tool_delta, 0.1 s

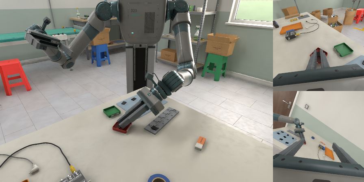R -339 180 707, 67 14 -73, -63 -41 -66, 128. L -54 422 529, -77 55 -32, -38 0 93, 15. Camera 1245, 0 47 88, 100 -1 0

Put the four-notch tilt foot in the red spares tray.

R500500500500500500500 L498500501500500500486
